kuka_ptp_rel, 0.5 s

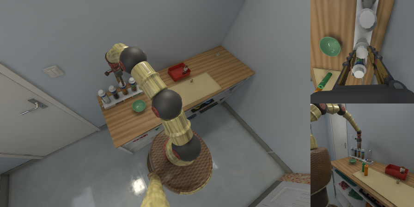R joints -8 44 22 60 0 52 88, 765 109 224, 0 0 -100, 98 18 0, 40. Torso joints 402. Base. Camera 40 161 1055, 41 -23 -88, -48 -88 0

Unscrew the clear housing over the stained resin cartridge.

PTP_REL {A1 0.05, A2 -0.05, A3 -0.02, A4 0.01, A5 0.13, A6 0.22, A7 -60.15}
GRIP(27.8)
